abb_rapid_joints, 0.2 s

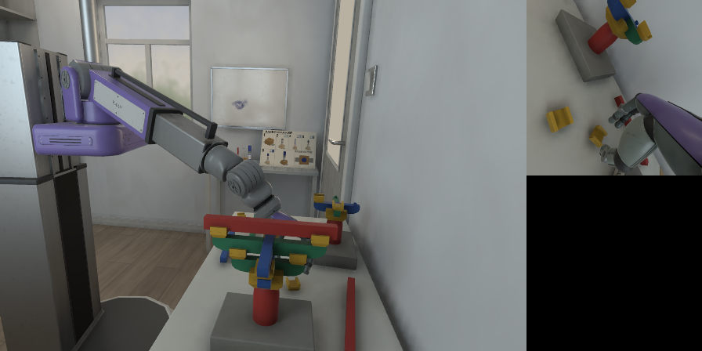R joints 37 71 164 23 -35 -63, 647 -404 802, 2 -29 -96, 100 8 -1, 38, tips 15 21 122, 24 74 123, 7 74 123, -9 31 79, -18 32 70. Torso joints 711. Base. Camera 539 -983 1149, 5 97 -23, 100 -5 4
MoveAbsJ [37.4,70.7,163.7,23.4,-34.9,-62.8], vmax, fine, tool0;
g_MoveTo 38.0;
Set_thumb [15.1,21.1,121.7];
Set_index [23.7,73.9,123.2];
Set_middle [6.8,74.3,123.1];
Set_ring [-8.6,31.5,78.6];
Set_little [-17.9,32.1,70.2];
Set_torso [711.0];
Set_base [0.0,0.0,0.0];

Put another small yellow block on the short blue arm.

MoveAbsJ [37.4,70.5,165.2,23.5,-34.7,-63.0], vmax, fine, tool0;
g_MoveTo 38.1;
Set_thumb [15.2,21.1,121.7];
Set_index [23.7,74.8,123.2];
Set_ring [-8.7,31.3,77.2];
Set_little [-17.6,31.9,70.8];
Set_base [0.0,0.2,0.0];
